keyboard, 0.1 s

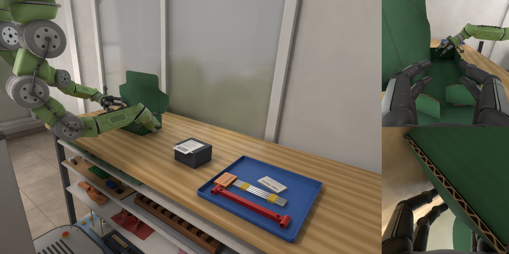R -186 468 1247, 15 52 84, -64 -60 48, 13, tips 18 -20 144, 18 10 139, -18 24 146, -18 -2 146. L -425 410 1389, 78 9 -62, -62 0 -78, 55, tips 19 36 147, 18 -36 147, -18 -34 146, -18 38 146. Base. Camera 508, 1 36 93, 100 -3 0

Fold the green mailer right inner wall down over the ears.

R> x13 L> middle 0 -1 1 ring 0 -1 0
